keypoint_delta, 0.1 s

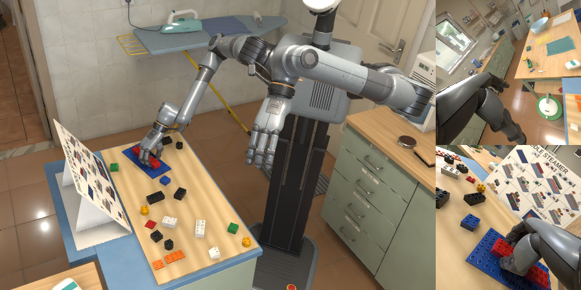R -213 1151 1341, 1 100 -4, -72 -2 -69, 25, tips 16 24 123, 25 66 124, 6 66 123, -14 43 56. L 141 652 826, 0 100 0, 35 0 94, 96, tips 17 13 122, 29 -106 123, 6 -107 125, -18 -107 121. Camera 1191, 3 62 79, 100 -5 0

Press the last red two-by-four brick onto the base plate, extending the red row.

R500502500489500489511501510t505533489i499484496m500486495r500500500 L501500499499501501499501501
